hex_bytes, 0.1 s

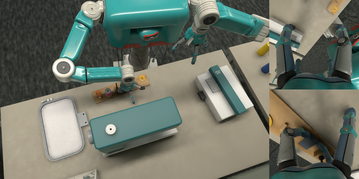R -16 1056 423, 0 100 0, -92 0 -40, 29, tips 0 -23 111, 89 0 115, 0 20 110, -90 0 114. L 261 718 491, 0 100 0, -99 0 -12, 126, tips 0 73 123, 73 0 123, 0 -73 123, -73 0 123. Base. Camera 1066, 2 93 37, 100 -2 0

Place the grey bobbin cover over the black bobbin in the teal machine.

8078097DB800800800E2A80080C7F780080080080080080080F80080C800800800800800800000800800800800800800800800800800800800800800800
